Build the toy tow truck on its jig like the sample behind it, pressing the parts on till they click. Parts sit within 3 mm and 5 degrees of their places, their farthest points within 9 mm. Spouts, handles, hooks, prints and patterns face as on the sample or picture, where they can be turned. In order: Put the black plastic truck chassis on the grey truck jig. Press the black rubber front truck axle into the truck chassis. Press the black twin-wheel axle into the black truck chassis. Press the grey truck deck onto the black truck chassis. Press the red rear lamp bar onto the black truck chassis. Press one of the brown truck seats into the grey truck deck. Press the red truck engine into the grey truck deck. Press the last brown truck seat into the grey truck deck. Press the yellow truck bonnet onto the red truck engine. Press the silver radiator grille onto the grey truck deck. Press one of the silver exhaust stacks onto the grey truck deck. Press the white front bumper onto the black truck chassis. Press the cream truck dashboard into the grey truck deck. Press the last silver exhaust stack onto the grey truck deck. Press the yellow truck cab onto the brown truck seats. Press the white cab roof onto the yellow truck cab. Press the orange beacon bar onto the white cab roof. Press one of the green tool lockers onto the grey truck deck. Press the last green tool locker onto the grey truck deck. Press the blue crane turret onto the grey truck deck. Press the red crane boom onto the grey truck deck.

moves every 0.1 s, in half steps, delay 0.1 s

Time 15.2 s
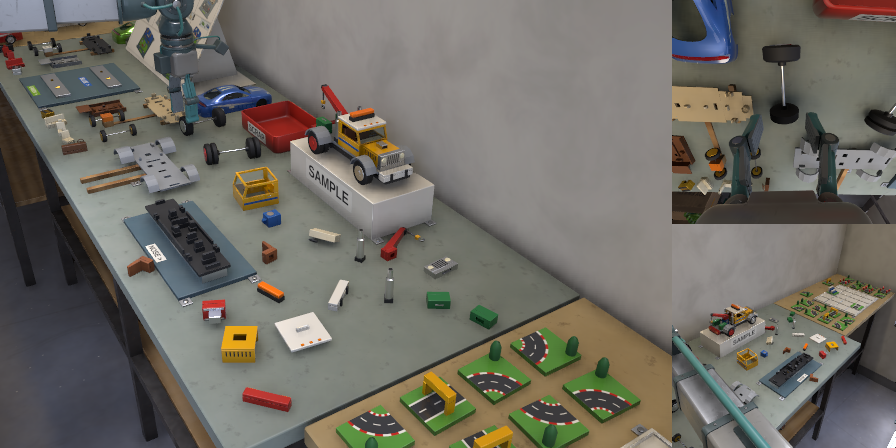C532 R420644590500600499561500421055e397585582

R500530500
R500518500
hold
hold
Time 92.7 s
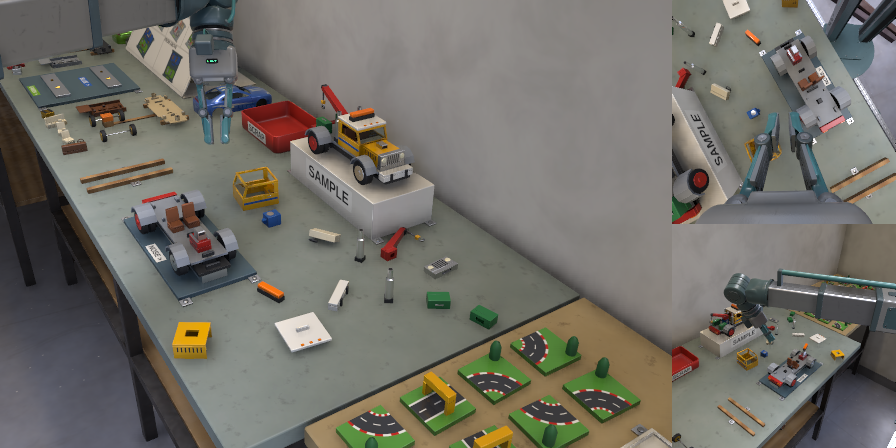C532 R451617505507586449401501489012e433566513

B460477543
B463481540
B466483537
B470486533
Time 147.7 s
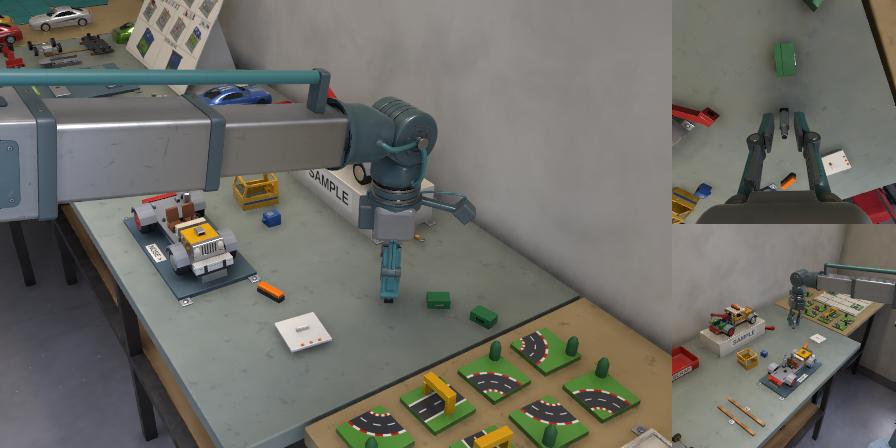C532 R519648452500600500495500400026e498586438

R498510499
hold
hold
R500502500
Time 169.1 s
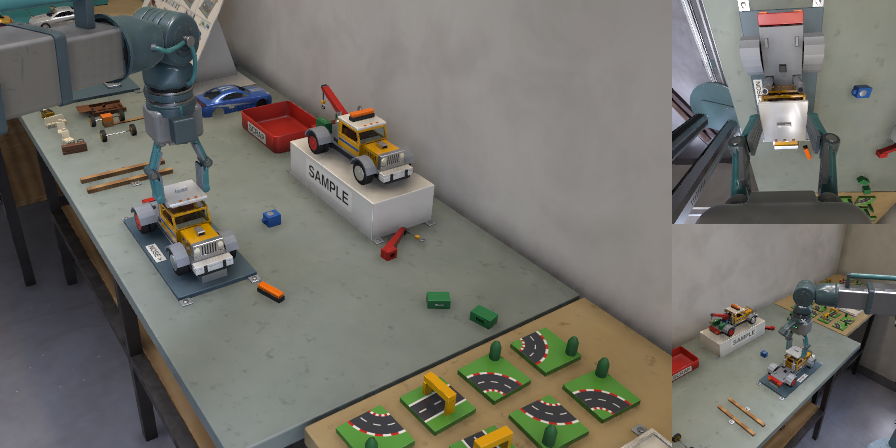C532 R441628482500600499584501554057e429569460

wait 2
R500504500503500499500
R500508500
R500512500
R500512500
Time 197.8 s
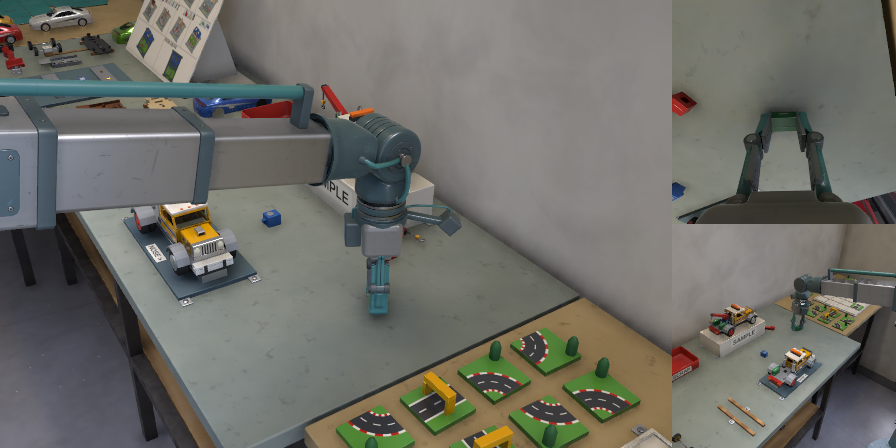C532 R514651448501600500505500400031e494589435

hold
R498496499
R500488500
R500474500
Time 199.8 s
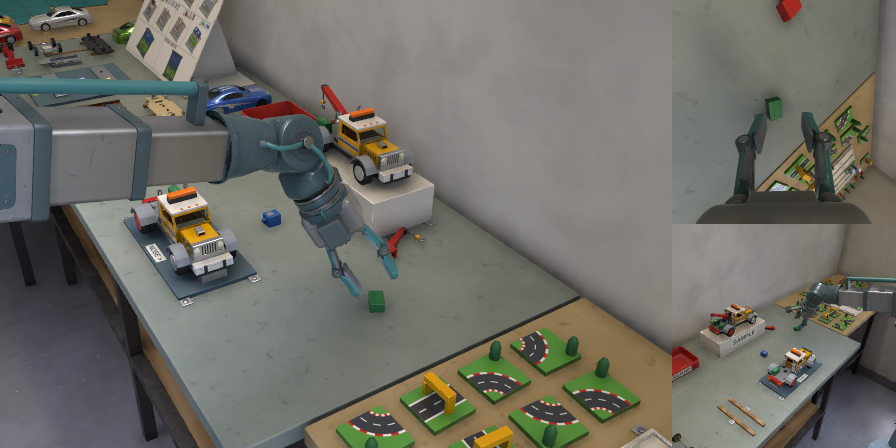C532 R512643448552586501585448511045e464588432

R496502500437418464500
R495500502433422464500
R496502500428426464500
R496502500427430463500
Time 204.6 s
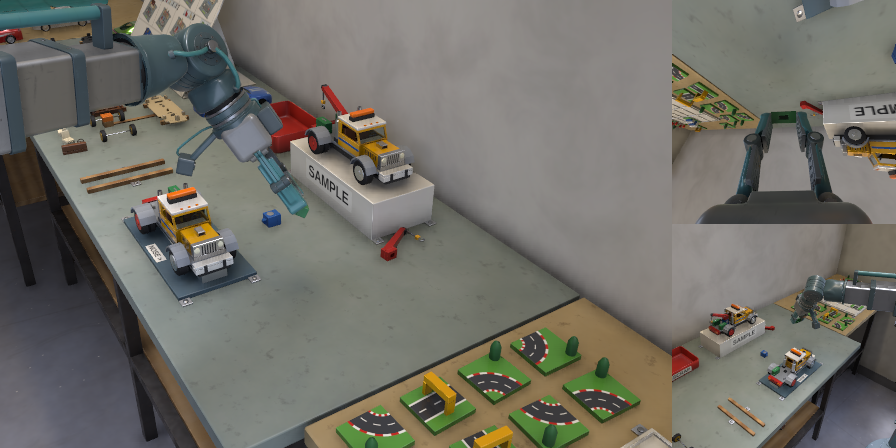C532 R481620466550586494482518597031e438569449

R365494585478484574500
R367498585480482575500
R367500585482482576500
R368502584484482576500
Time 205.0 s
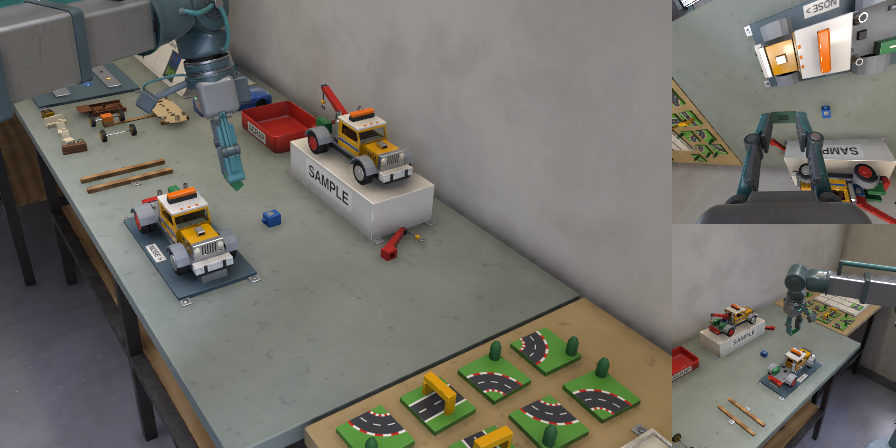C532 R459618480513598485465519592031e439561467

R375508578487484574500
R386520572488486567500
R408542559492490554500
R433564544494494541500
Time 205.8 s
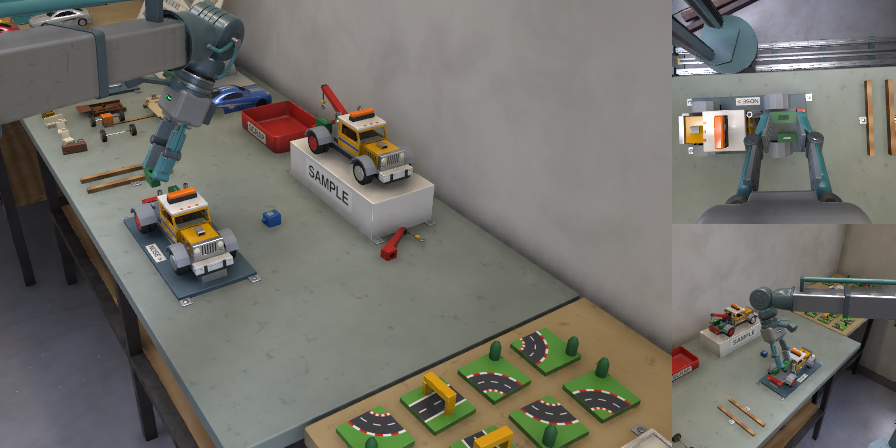C532 R428630499458587473446500584031e441577492

R502528501
hold
hold
hold
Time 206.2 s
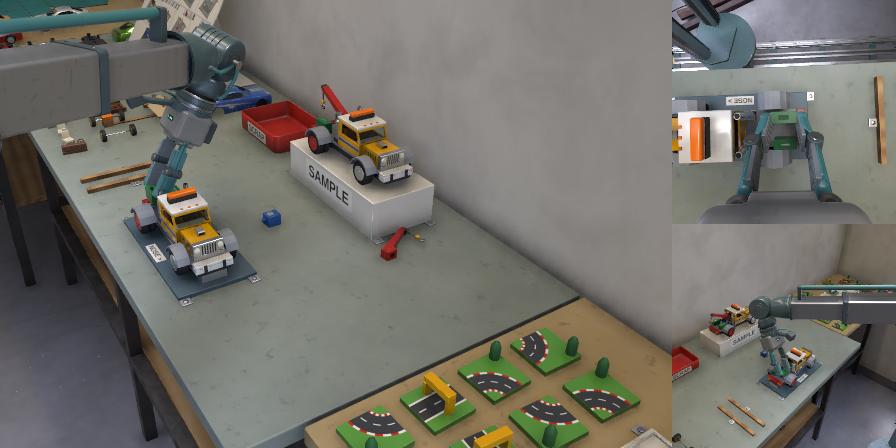C532 R428637499457586473446500584031e441583493

R500500500
hold
R498500499
hold
R496502498501498498500
R496504498
R496504498
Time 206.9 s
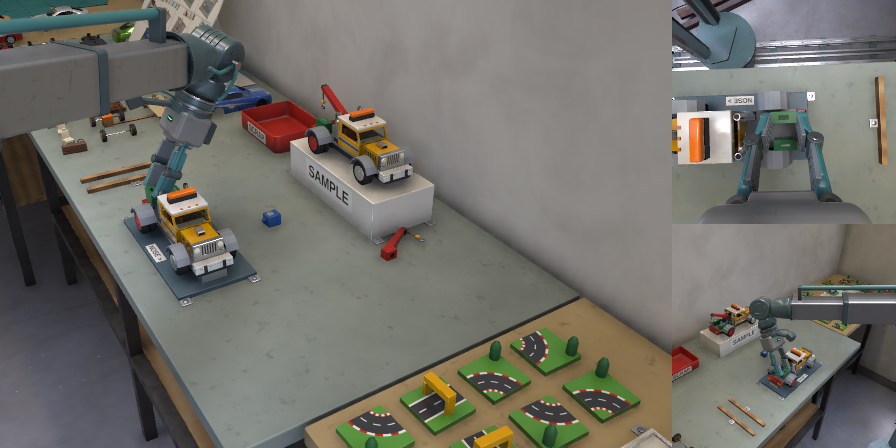C532 R428637499458587473446500584031e441583492

R498504499
R500506500
R500508500
R500510500
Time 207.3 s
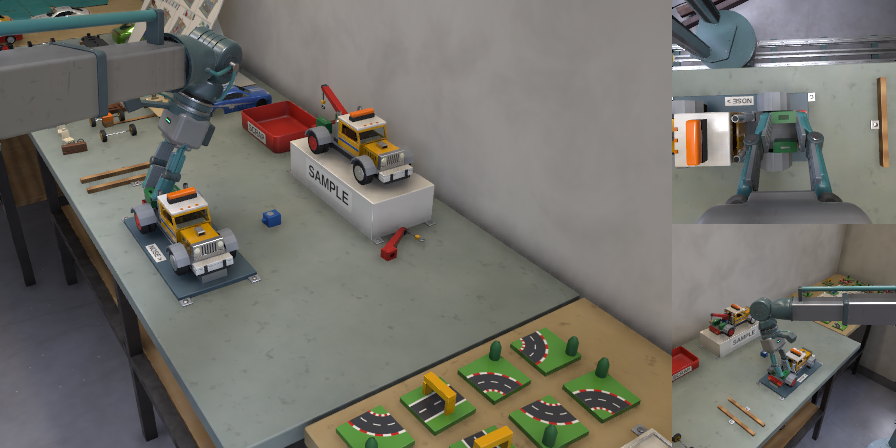C532 R428638499459587473446500584031e440584492

R500510500
R500512500
R500500500
hold
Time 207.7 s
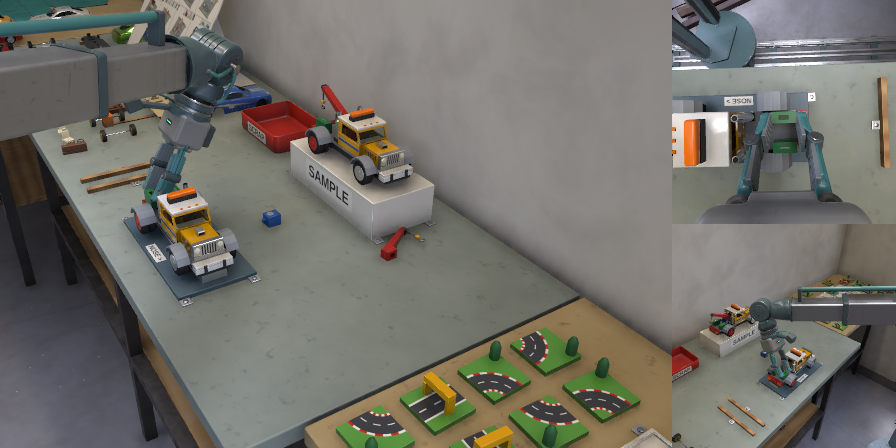C532 R428638499458587473446500584031e440585493

hold
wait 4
R499502502
R497504501501500498500
R497506501
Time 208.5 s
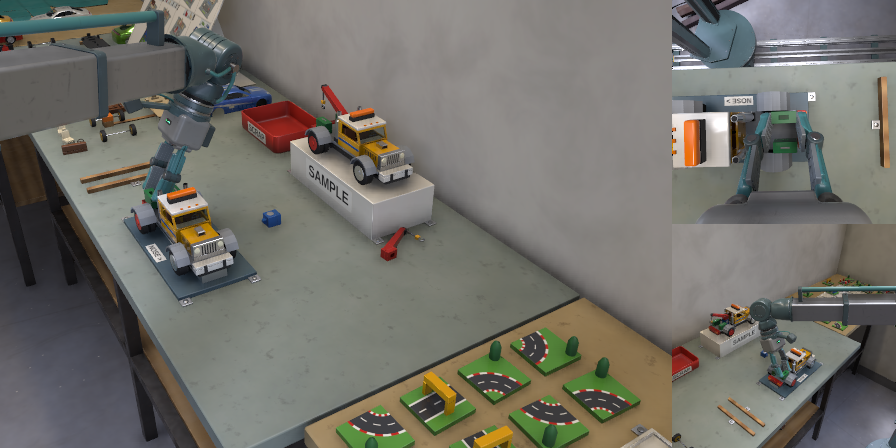C532 R428638499458587473446500584031e440584492

hold
R496506503
R497506501500500500500
R496506500
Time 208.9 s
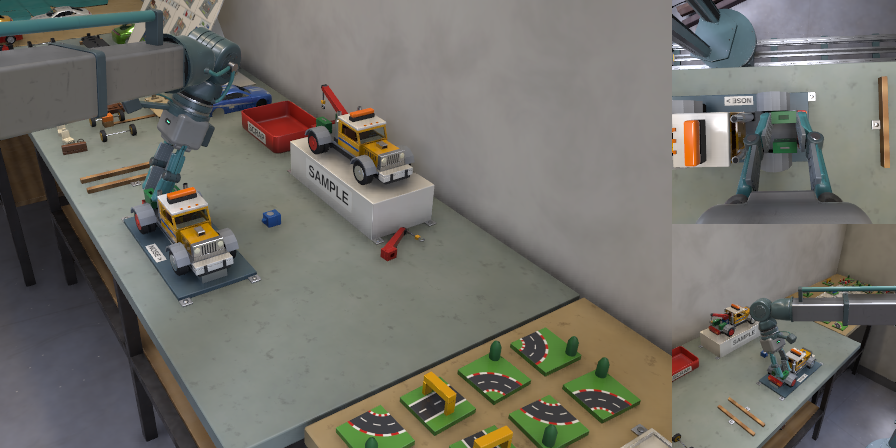C532 R427638499459587473445501584031e439584492

R496506498
hold
R499506497
R501506498
R503506499
R504506502
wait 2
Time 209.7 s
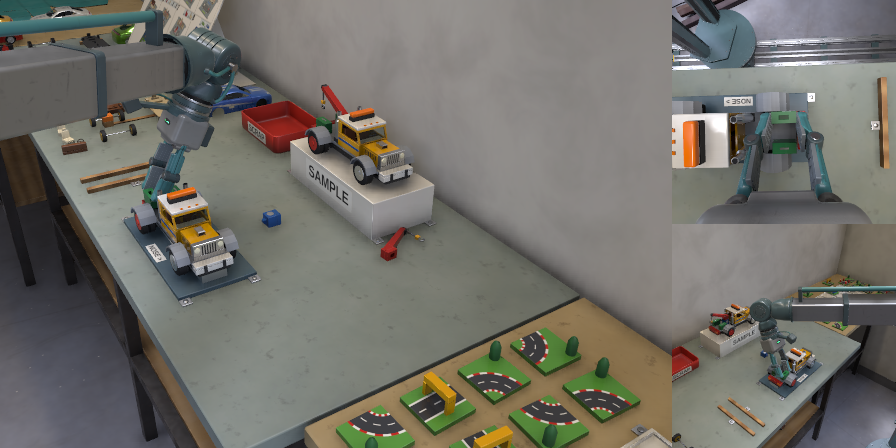C532 R427638499459587473445500584031e440584493

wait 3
R504506502
hold
R503506499
R501506498
R498506499
R497506501
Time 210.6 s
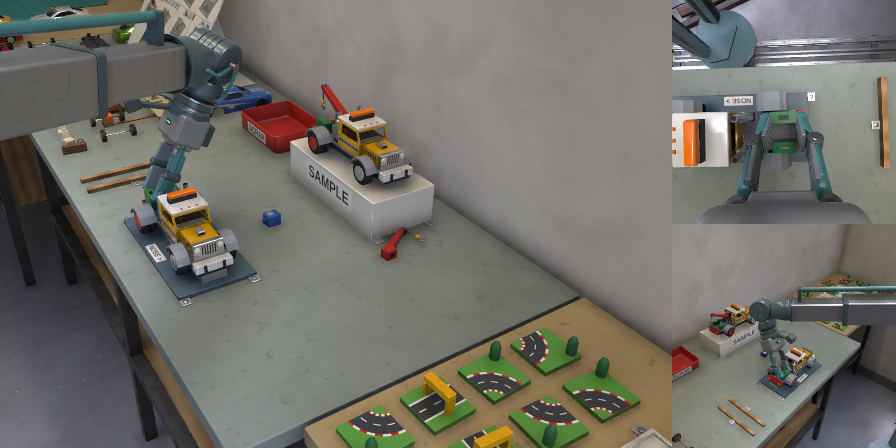C532 R427638499459587473446500584031e440584493

R499506502
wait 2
R500506504
R501506503
R502506501
hold
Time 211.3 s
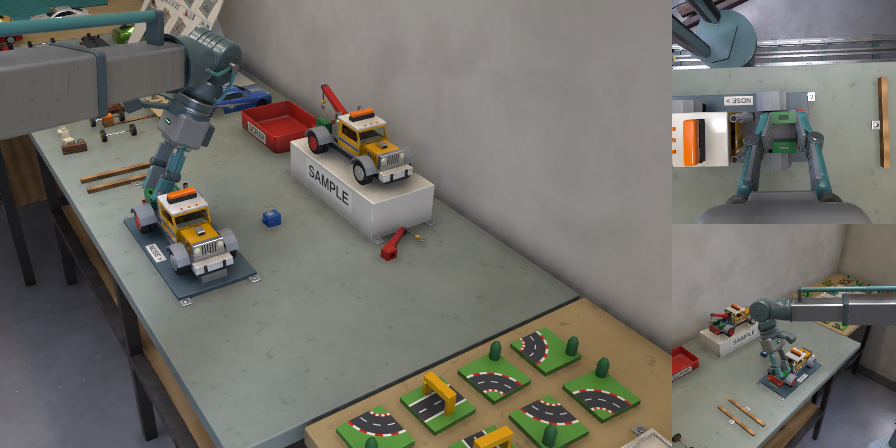C532 R427638499459587473445500584031e440584493

hold
R503506499
R504506497
R503506495
R500506496
R498506495
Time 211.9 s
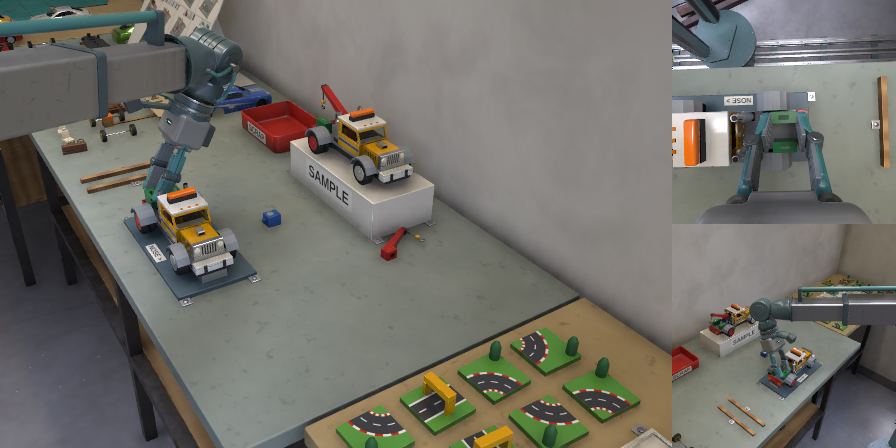C532 R428638499459587473446500584031e440584493

R495506496
R495506497
R494506499
R493506501
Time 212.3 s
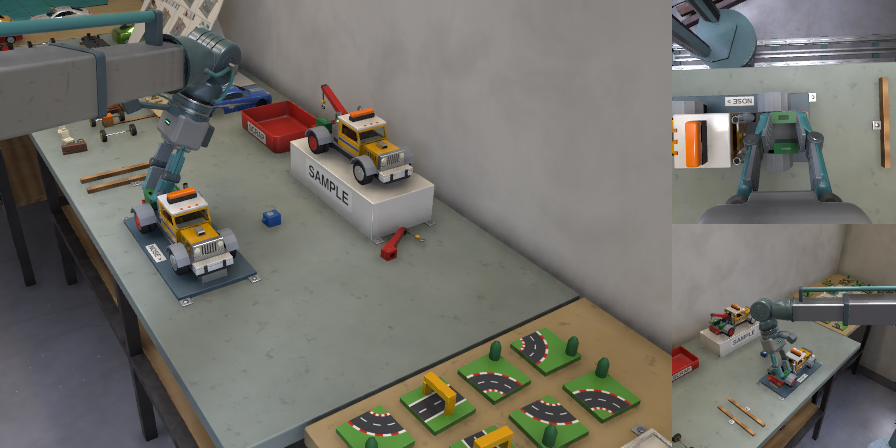C532 R427638498459587473445500584031e440584492

R492506503
R494506504
R495506506
R497506507
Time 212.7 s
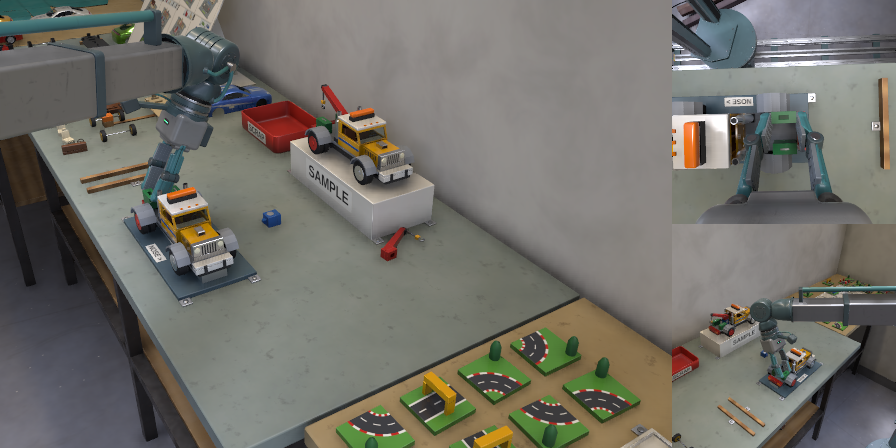C532 R427638499459587473445501584031e439584492

hold
hold
R500506504
R505506504
R507506503
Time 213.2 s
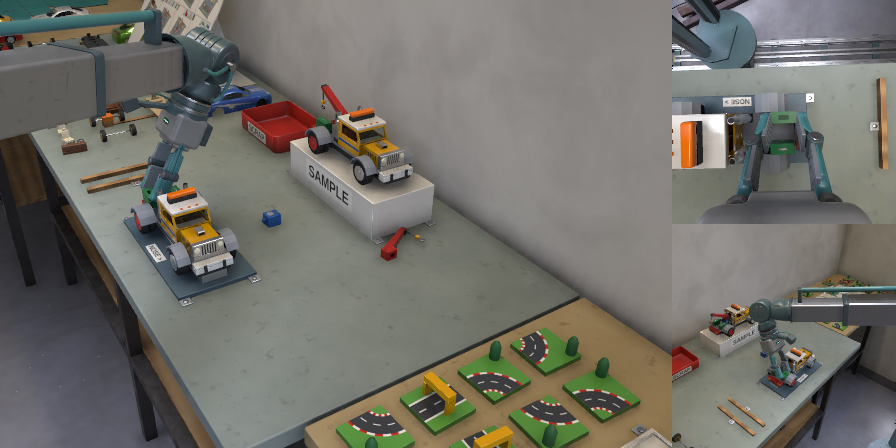C532 R427638499459587473445501584031e439584493

hold
R508506502
R509506500
R510506498
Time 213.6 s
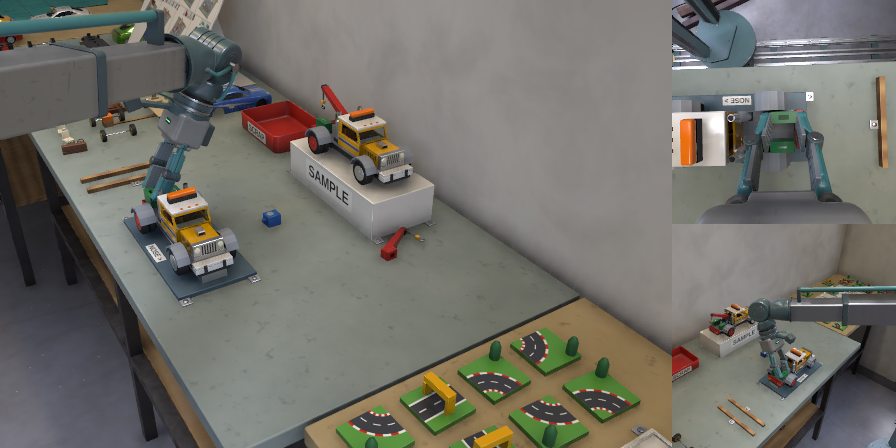C532 R427638500458587473446500584031e440584493

R507506494
hold
R503506495
R501506494
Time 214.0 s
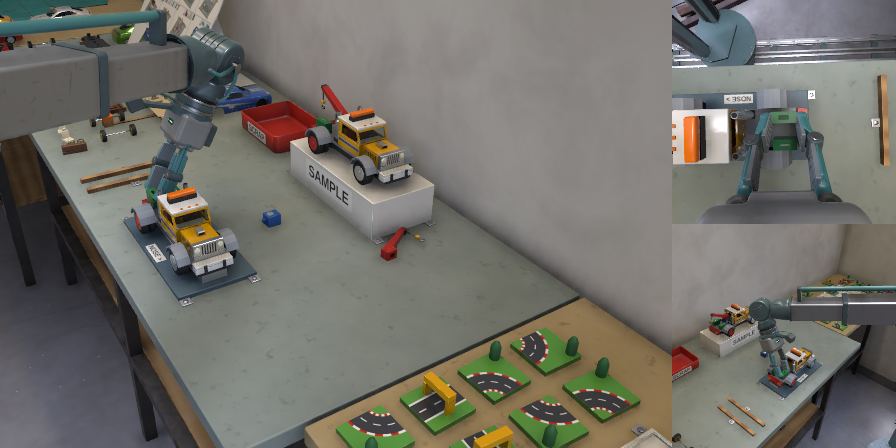C532 R428638499458587473446500584031e441584493

R499506493
R496506494
R496506494
R494506495
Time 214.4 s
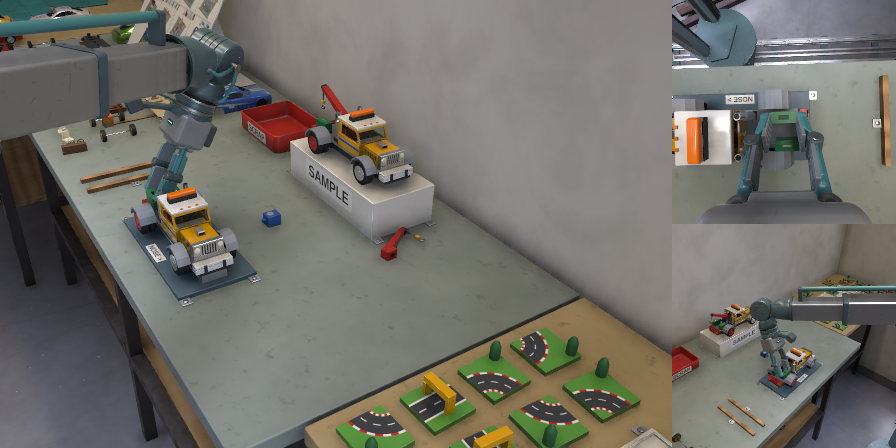C532 R428638499459587473446500584031e440584492

R494506495
R493506497
R492506498
hold
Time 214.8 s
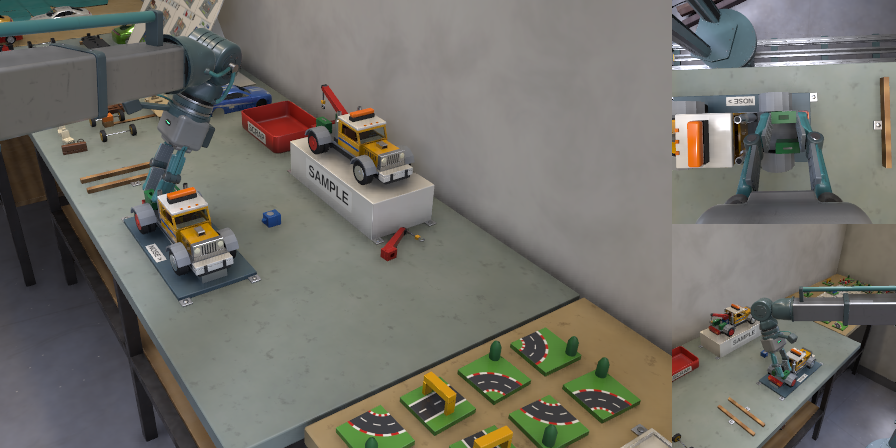C532 R428638498459587473445500584031e440584492

hold
R493506501
R492506503
R489506504
hold
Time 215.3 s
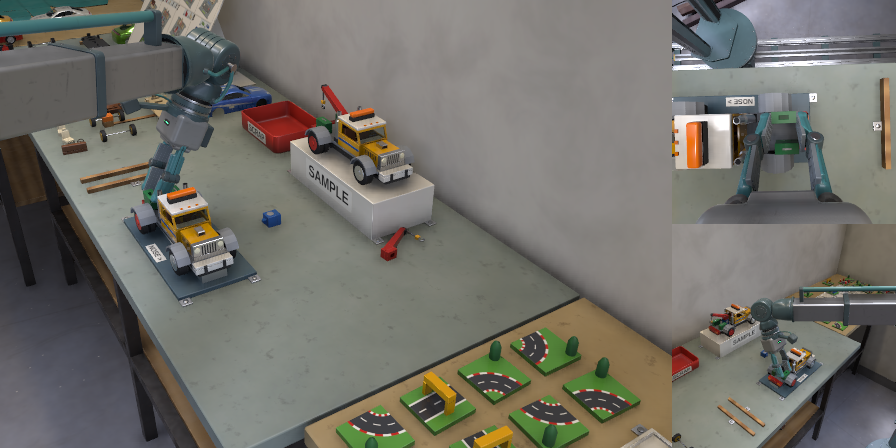C532 R427638498460587473445501584031e439584492

R489506504
R488506501
R488506501
R490506502
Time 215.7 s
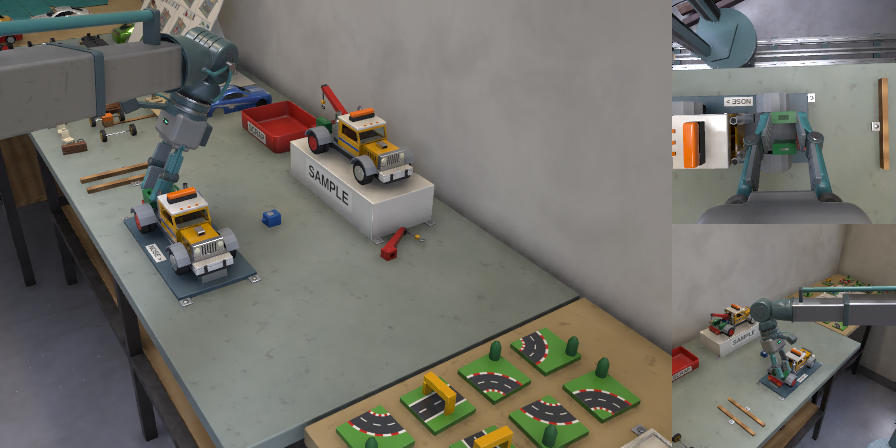C532 R427638499460587473445501584031e438584492

hold
R493506501499498502500
R496506500499496502500
R500506500499492502500
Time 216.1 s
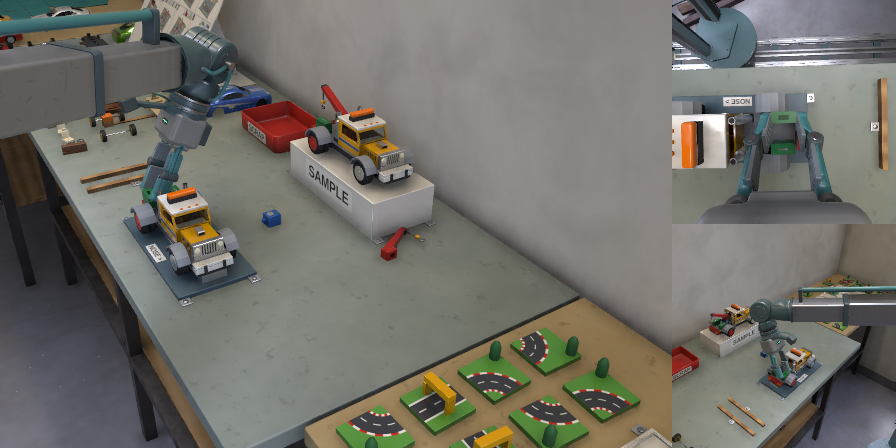C532 R427638499460587472444501583031e438584493

R503506499502492501500
R504506500
R504506500500496500500
R504506500
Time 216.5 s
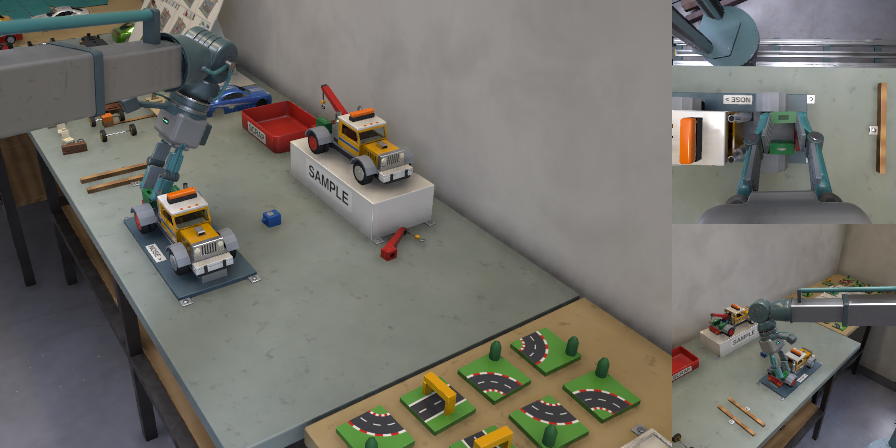C532 R427638499460587471441500581031e438584494

hold
R501506503501498498500
hold
R502506505
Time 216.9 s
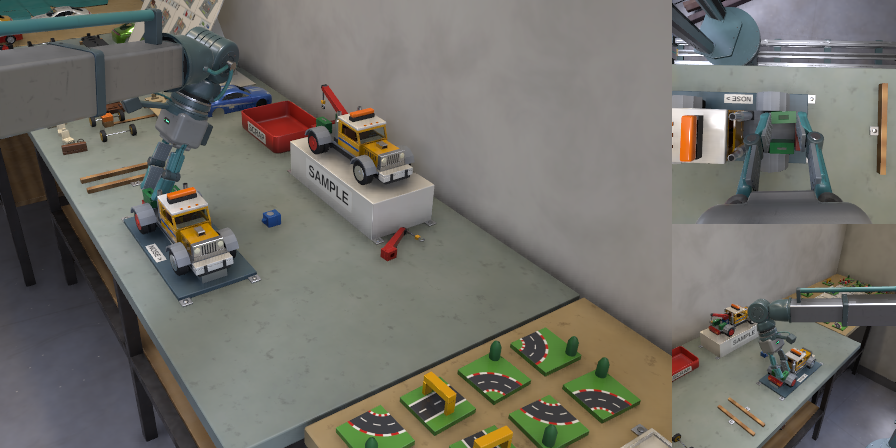C532 R427638499460587470440500580031e439584494

hold
R504506506
R504506506
hold
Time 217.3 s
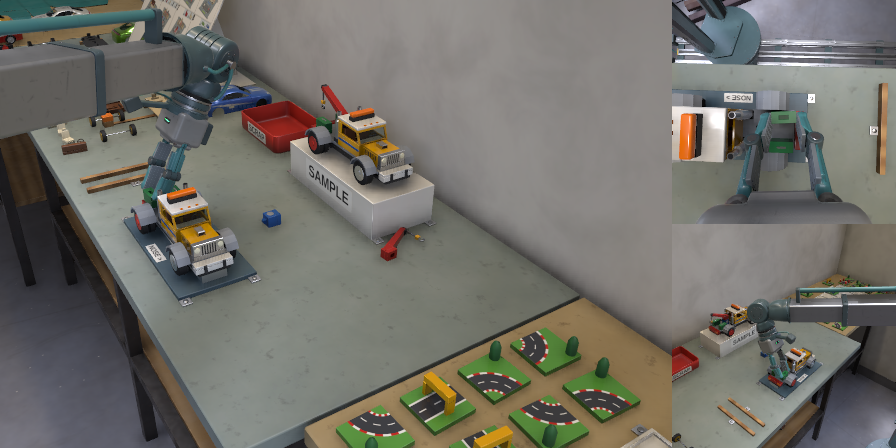C532 R427638500460587470440501580031e439584495

R504506506
R505508504
R505506503
R504506500
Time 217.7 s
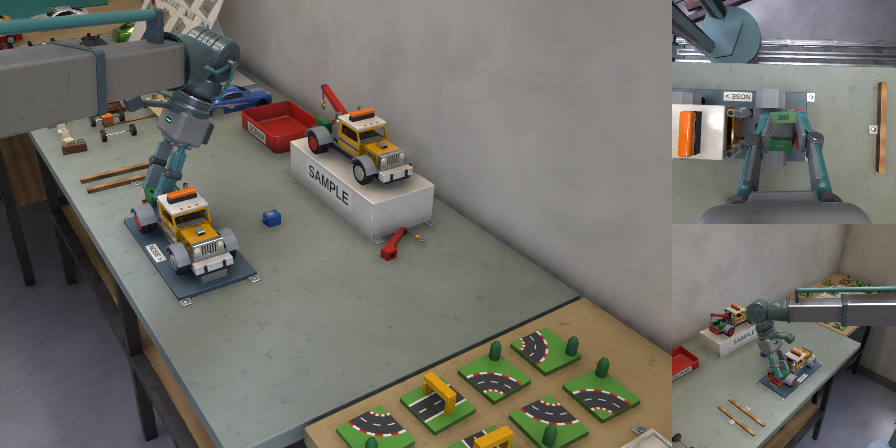C532 R427638500460587470440501580031e439585496

R505506498
R507506499
R508506497
R506506496
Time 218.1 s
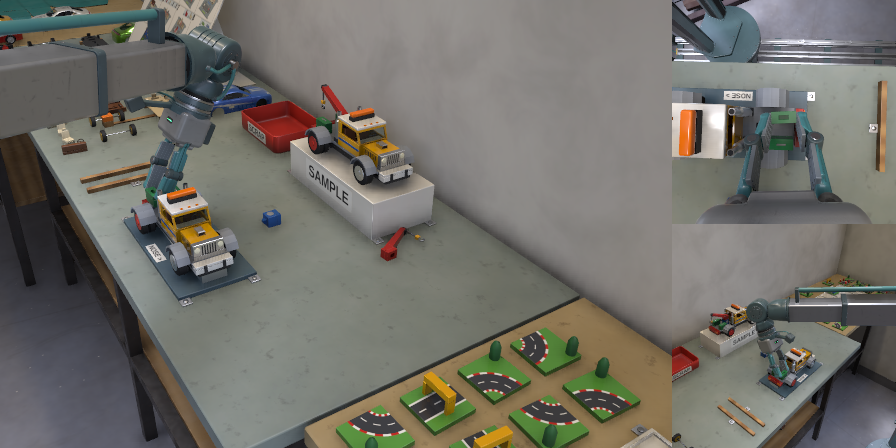C532 R428638500460587470440500580031e440584495

R503506493
hold
R503506495
R503506495
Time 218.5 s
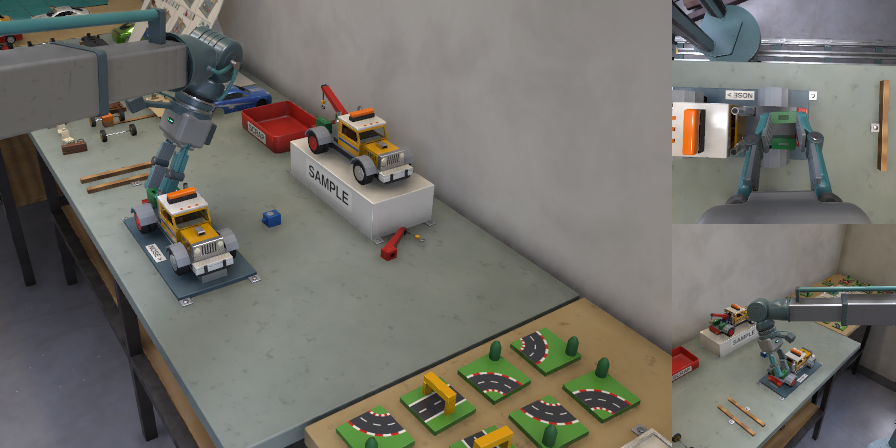C532 R428638500460587471440500580031e440584495

R501506494
R499506493
hold
R498506495
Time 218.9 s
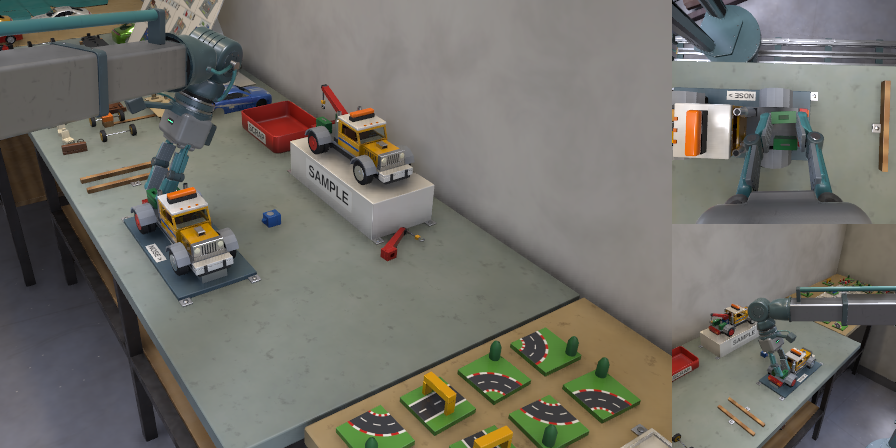C532 R429638499461587471440500580031e440584494

R498506495
R496506494
hold
R495506496
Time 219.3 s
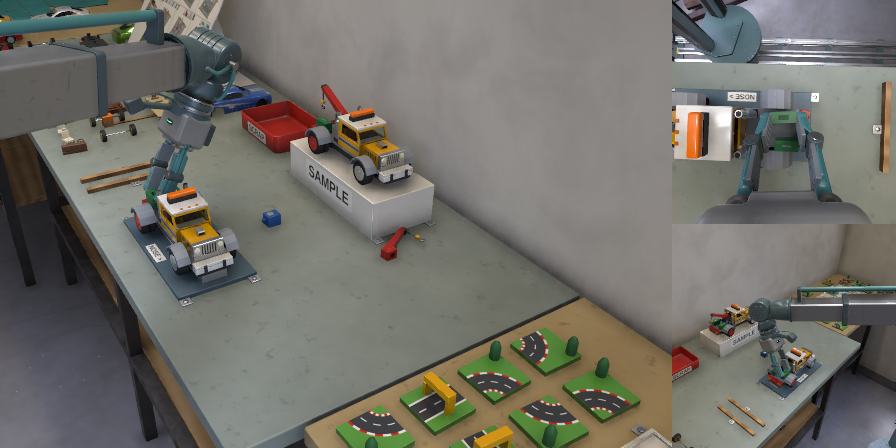C532 R428638498461587471440500580031e440584493

R495506497
hold
R494506499
hold
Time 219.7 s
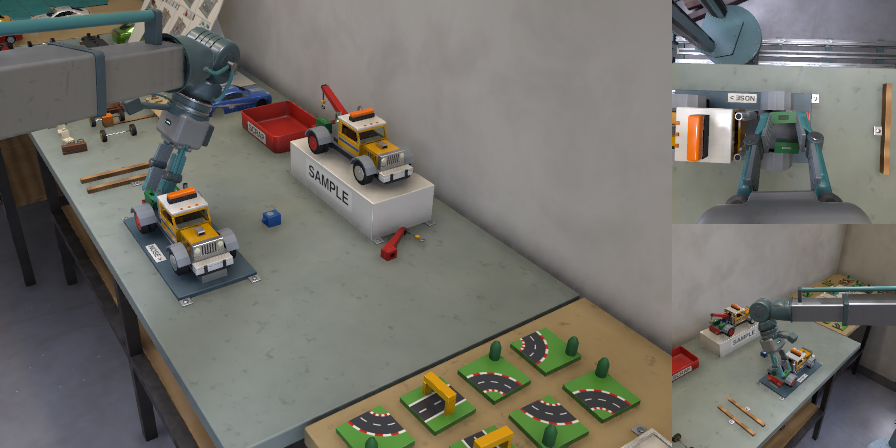C532 R428638498461587470440500580031e439584493

R494506499
R494506499
R493506501
hold
R490506502
R488506503
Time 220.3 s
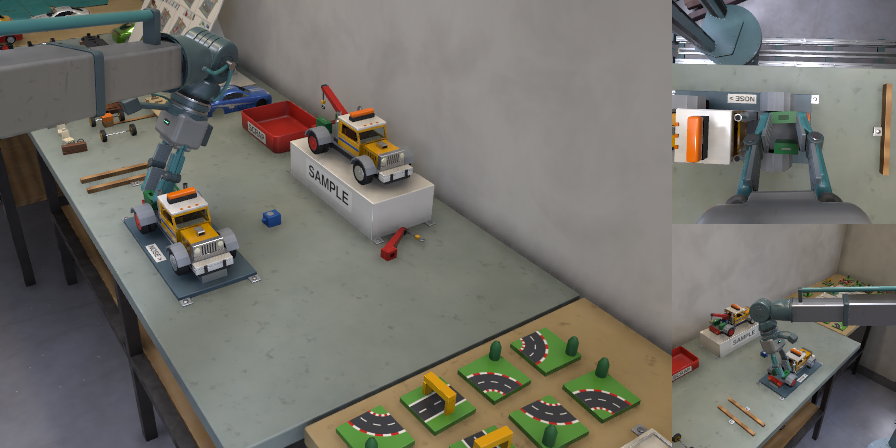C532 R427638498461587470440501580031e438584493

hold
R488508501
R487506500
hold
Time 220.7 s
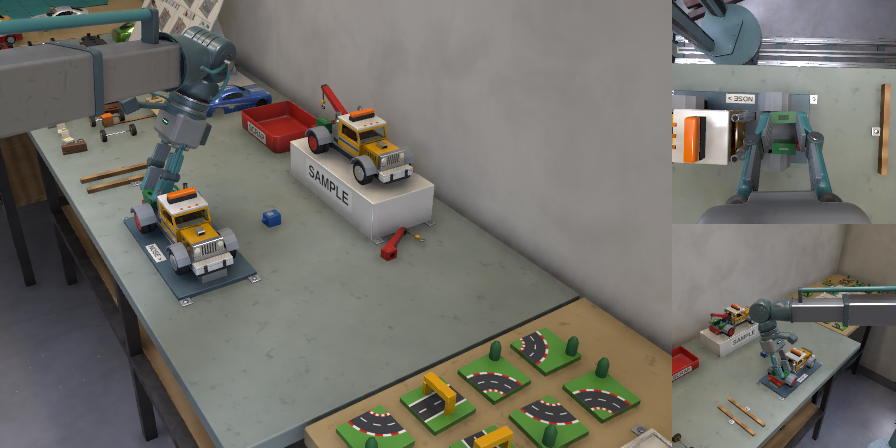C532 R427638499462588471440501580031e438584493

R488506501
R494506499
R498506499
R500506500
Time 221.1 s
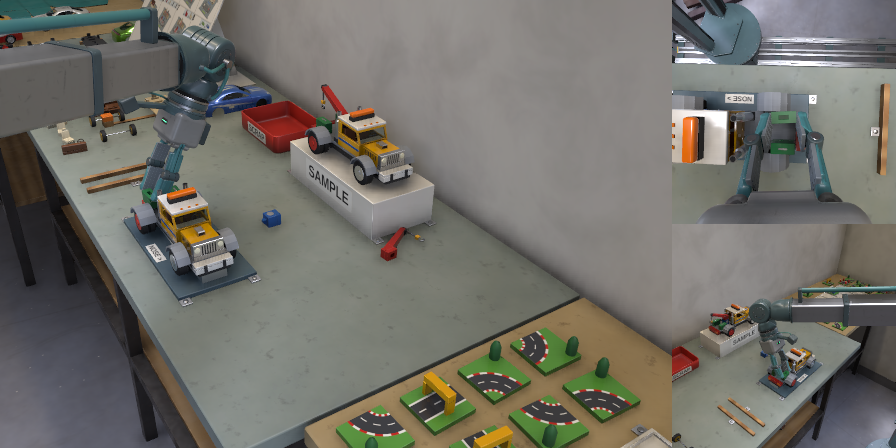C532 R427638499462588471440501580031e437584494

R504506502499498502500
R504506502
R505506503
hold
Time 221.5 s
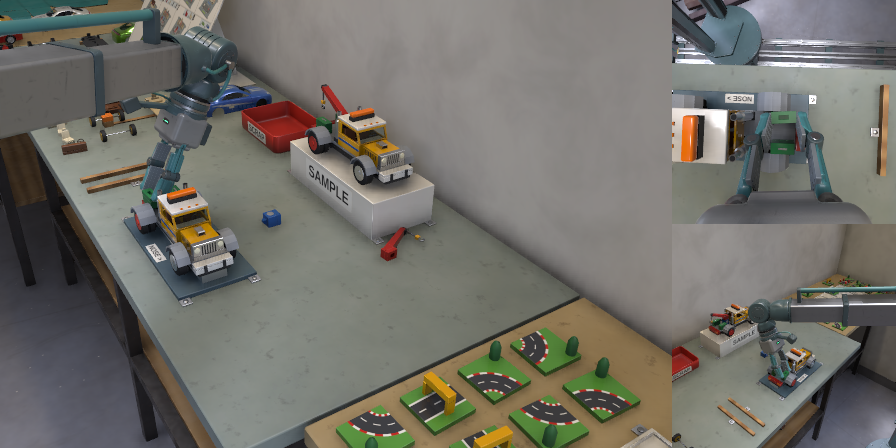C532 R427638499461587470440500580031e438584494

R504508500
R502506501
R499506502
R498506504
R500506504
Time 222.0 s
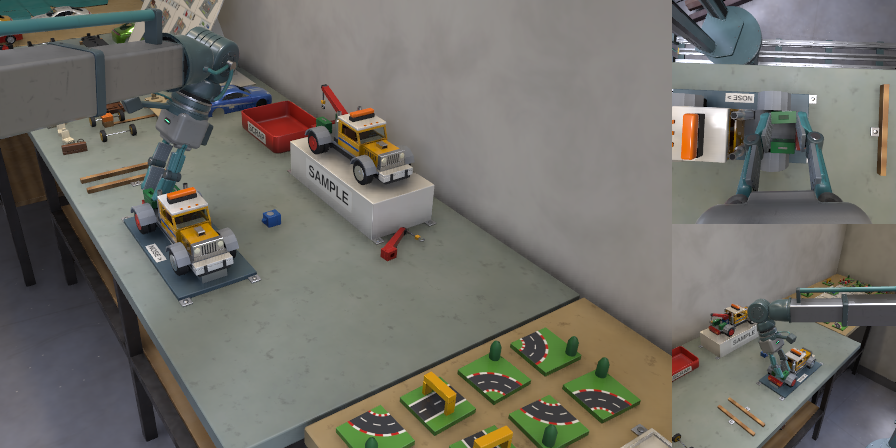C532 R427638499461587470440500580031e439584494

R499506506
hold
R497506507
R498506508
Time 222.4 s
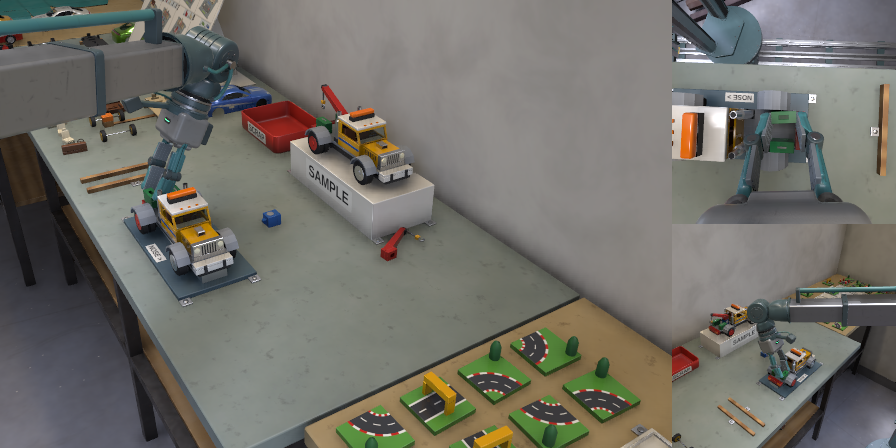C532 R427638500461587469439501580031e439584495

R498506508
hold
R502506505
hold
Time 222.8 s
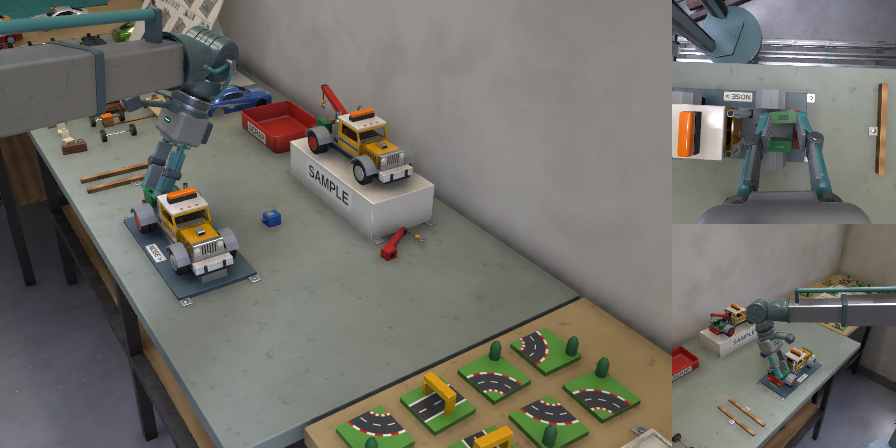C532 R427638500461587469439501579031e438584496

hold
R505506504
R505506503
R507506503
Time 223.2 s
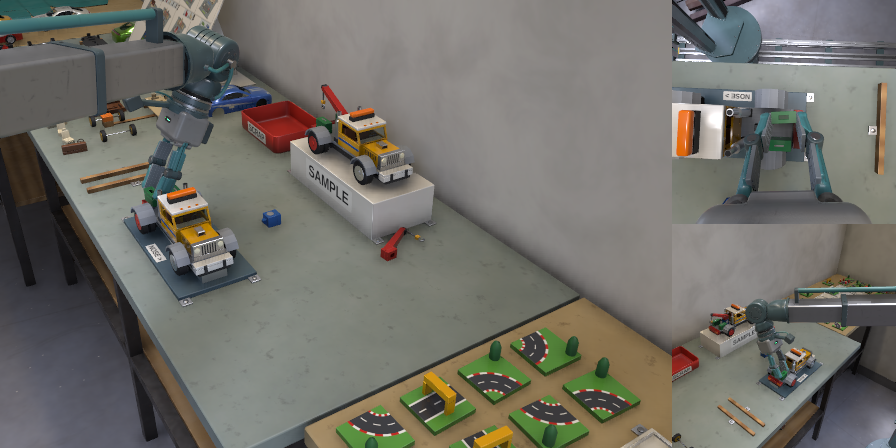C532 R427638501461587469439501580031e439585496

R508506502
hold
R507506499
R506506496
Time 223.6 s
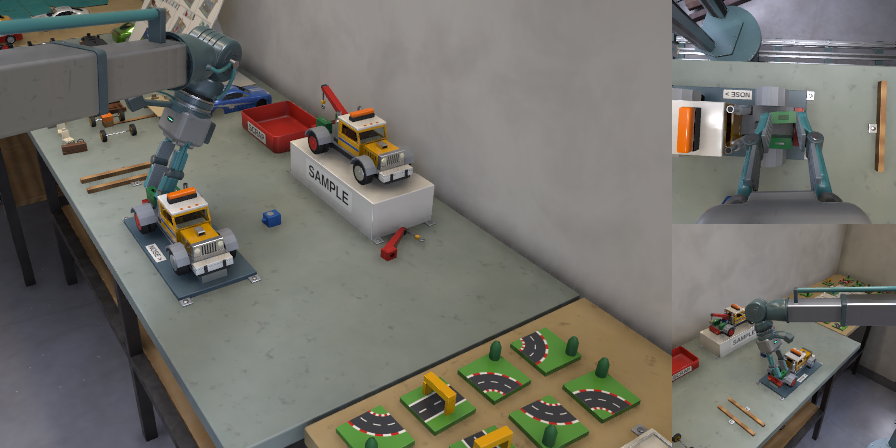C532 R428638501460587470440500580031e440585496

R506506496
hold
R504506495501500498500
R504506495
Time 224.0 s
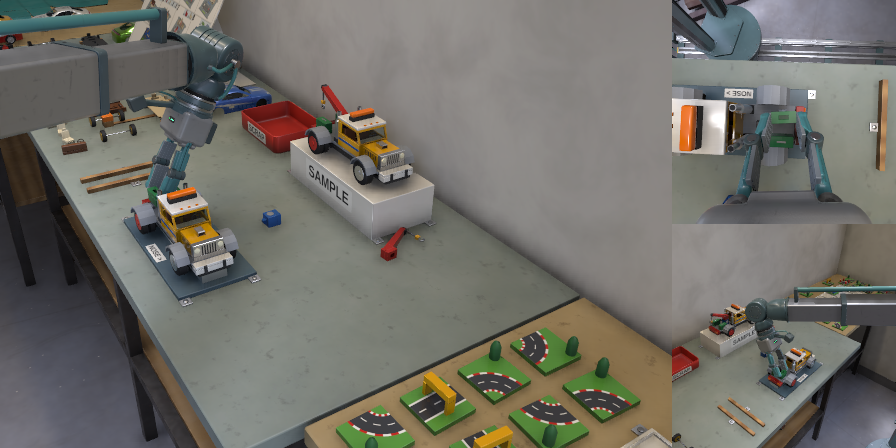C532 R429638501461587470440500580031e440584496

R503506493
hold
R503506495
hold
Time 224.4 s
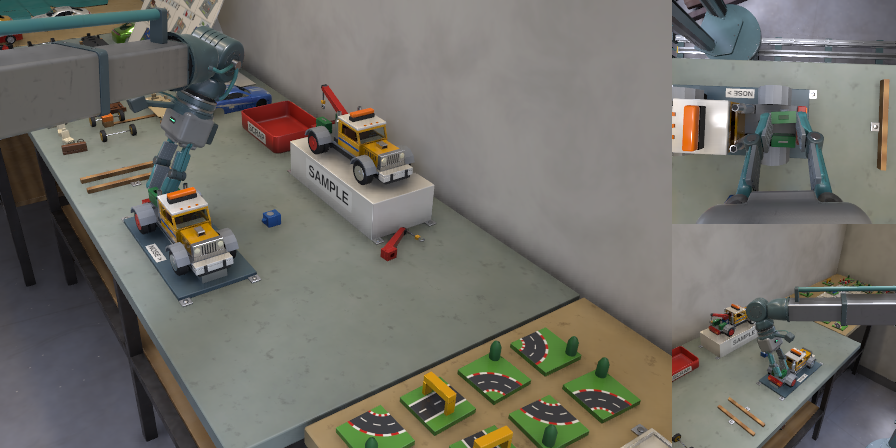C532 R429638500461587470440500580031e440584495

R501506494
hold
R501506494
hold
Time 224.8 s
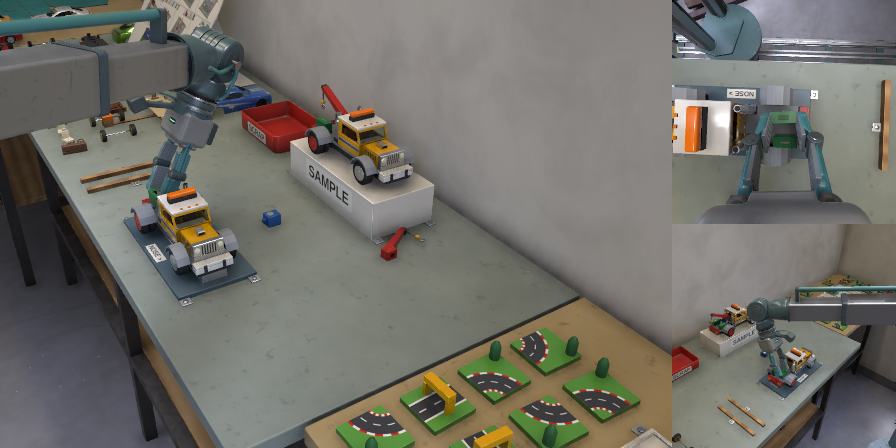C532 R429638499461587470440500580031e440584495

R498506495
R496506494
hold
R498506495
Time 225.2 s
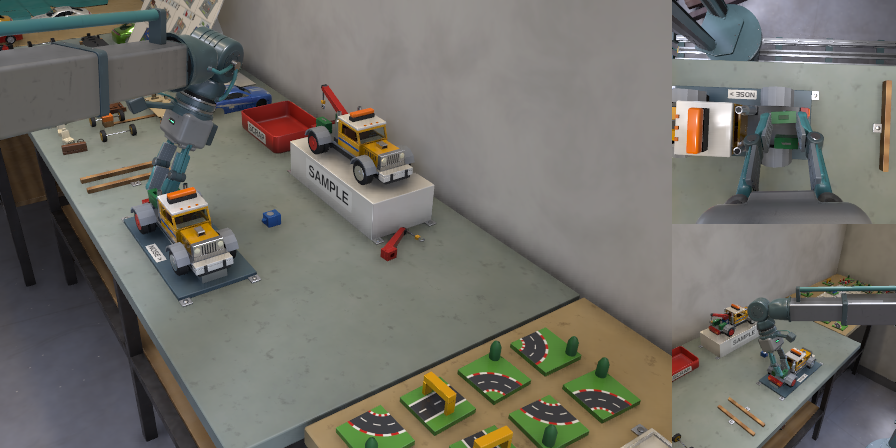C532 R429638499461587470440500580031e440584494

R497506496
R495506496
R495506497
R493506497
hold
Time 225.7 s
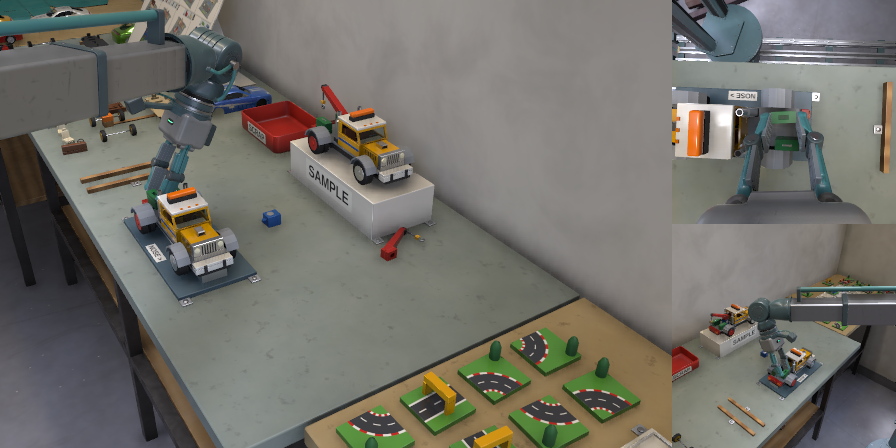C532 R429638498461587470440500580031e440584494

hold
R494506499
hold
hold
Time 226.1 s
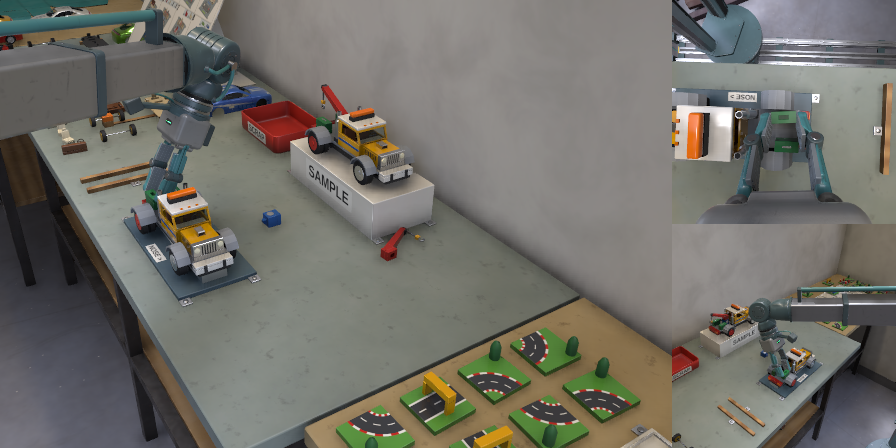C532 R428638498461587470440500580031e439584493

hold
R497506501
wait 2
R499502502500504500500
R496502503500508500500
R496500505500512500500
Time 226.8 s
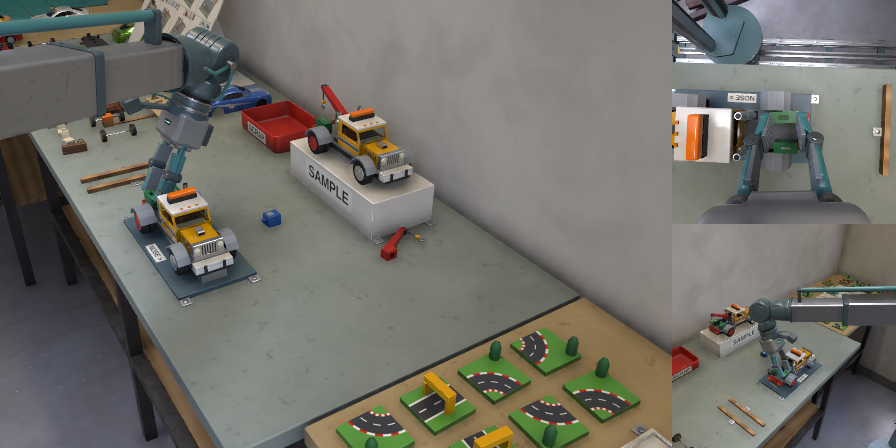C532 R428638498461587470440501580031e439584493

R496498505503512499500
hold
hold
R500498500500502500500
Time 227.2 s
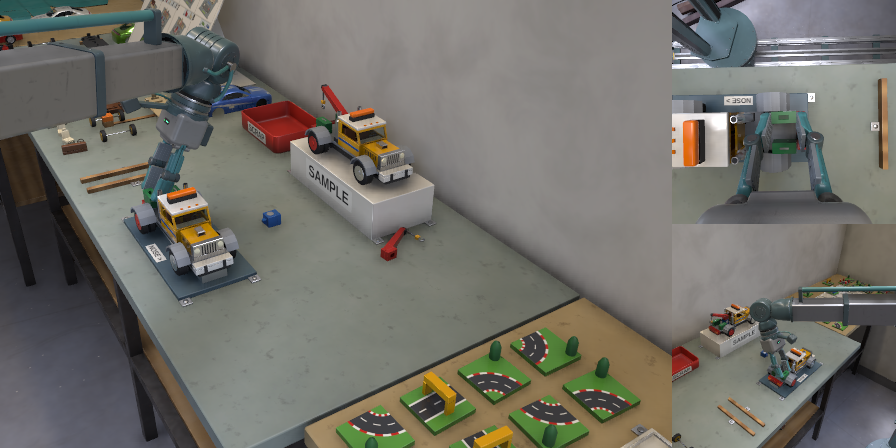C532 R427638499460587473445500583031e439584492

hold
R500500500
hold
R500500500
R502498501
R503498499497500501500
